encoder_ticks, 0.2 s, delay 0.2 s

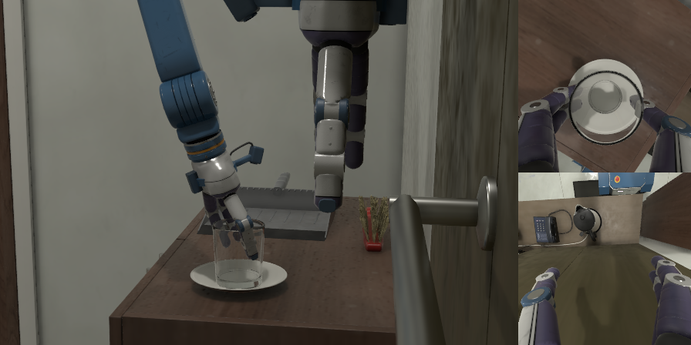R joints 133 0 63 0 -70 -90, 660 -225 1114, 0 0 -100, 0 100 0, 126, tips 0 -75 146, 12 74 147, -12 74 147. L joints 132 43 117 58 28 22, 489 404 871, 29 17 -94, 50 -86 0, 69, tips 0 46 145, 12 -39 147, -12 -41 147. Torso joints 778. Camera 687 -820 1229, -13 97 -20, 99 14 1
3564,2048,2763,2048,1257,1024,126,0,-75,146,12,74,147,-12,74,147,3555,2542,3381,2704,2368,2293,69,0,46,145,12,-39,147,-12,-41,147,778

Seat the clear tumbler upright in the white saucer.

3564,2048,2763,2048,1257,1024,126,0,-75,146,12,74,147,-12,74,147,3552,2542,3381,2700,2365,2296,99,0,64,144,12,-59,146,-12,-59,146,778
